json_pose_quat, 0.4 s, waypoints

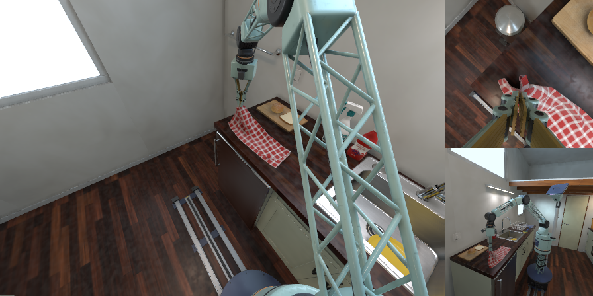R 908 410 351, 0 0 -100, -1 -100 0, 2. Base. Head 19 48. Camera 54 235 907, 63 21 -75, 32 -95 0
{"arm": {"position": [0.908, 0.410, 0.351], "rotation": [0.000, -1.000, 0.007, 0.000], "gripper": 0.002}, "base": [0.000, 0.000, 0.000], "head": [0.329, 0.844]}

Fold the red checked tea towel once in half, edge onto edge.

{"arm": {"position": [0.948, 0.403, 0.314], "rotation": [-0.002, -1.000, -0.018, 0.001], "gripper": 0.001}}
